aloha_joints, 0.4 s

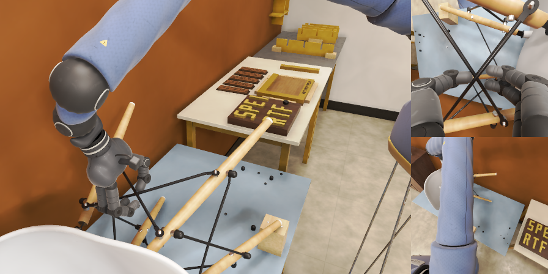R joints 111 4 -137 76 -70 43 94, 816 -69 366, -30 -18 -94, 47 82 -31, 22, tips 0 -24 158, 15 20 160, -15 21 160. Torso joints 749. Base. Camera 686 528 889, -5 -86 -51, -100 6 0
[1.943, 0.061, -2.391, 1.332, -1.215, 0.755, 1.644, 0.15, 0.000, -0.024, 0.158, 0.015, 0.020, 0.160, -0.015, 0.021, 0.160, 0.749, 0.000, 0.000, 0.000]

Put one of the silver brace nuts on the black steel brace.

[1.943, 0.061, -2.391, 1.332, -1.215, 0.755, 1.644, 0.28, 0.000, -0.033, 0.158, 0.015, 0.032, 0.160, -0.015, 0.032, 0.160, 0.749, 0.000, 0.000, 0.000]
